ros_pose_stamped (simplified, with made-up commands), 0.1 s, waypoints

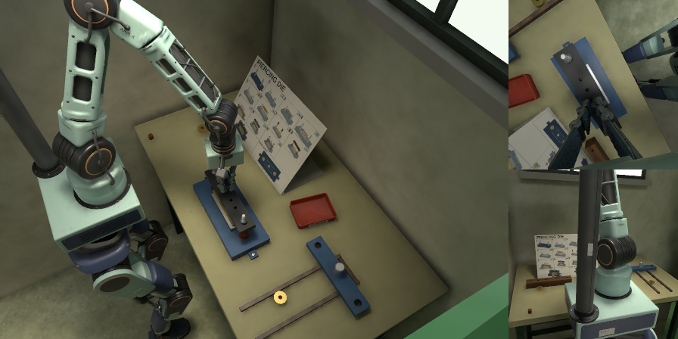R 343 -111 155, 0 0 -100, -96 27 0, 12. Base. Camera 88 -711 1099, 30 52 -80, 88 -48 2
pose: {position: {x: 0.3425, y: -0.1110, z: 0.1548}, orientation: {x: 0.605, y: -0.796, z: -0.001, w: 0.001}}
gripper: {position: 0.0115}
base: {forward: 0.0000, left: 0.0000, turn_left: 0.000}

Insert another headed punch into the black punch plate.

pose: {position: {x: 0.3425, y: -0.1111, z: 0.1428}, orientation: {x: 0.609, y: -0.793, z: 0.002, w: 0.002}}
gripper: {position: 0.0000}
